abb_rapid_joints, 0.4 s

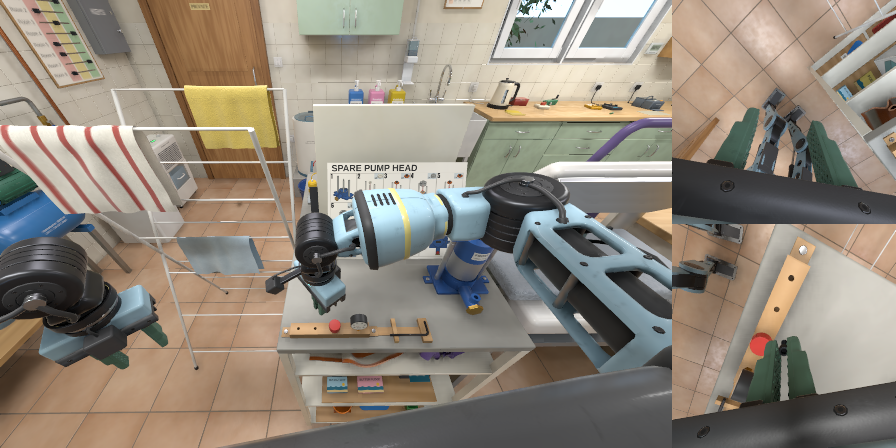R joints 97 17 -101 103 -94 79 -34, 384 -19 91, 0 1 -100, 86 51 1, 8. L joints 82 70 -76 133 -96 92 -90, 319 298 141, 1 -1 -100, 48 -88 1, 48. Torso joints 511. Base. Head -8 40. Camera 105 -12 566, 76 -11 -64, -15 -99 0
T_ROB_R: MoveAbsJ [97.3,16.8,-100.9,103.0,-94.4,78.9,-33.7], vmax, fine, tool0;
T_ROB_R: g_MoveTo 8.4;
T_ROB_L: MoveAbsJ [81.8,70.2,-75.8,132.8,-95.7,91.8,-89.7], vmax, fine, tool0;
T_ROB_L: g_MoveTo 48.1;
Set_torso [511.5];
Set_base [0.0,0.0,0.0];
Set_head [-8.5,40.0];

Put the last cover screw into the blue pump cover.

T_ROB_R: MoveAbsJ [103.0,34.8,-99.9,111.4,-89.5,81.4,-61.6], vmax, fine, tool0;
T_ROB_R: g_MoveTo 0.0;
T_ROB_L: MoveAbsJ [81.8,70.2,-75.9,132.7,-95.7,91.9,-89.6], vmax, fine, tool0;
Set_base [0.0,0.1,0.0];
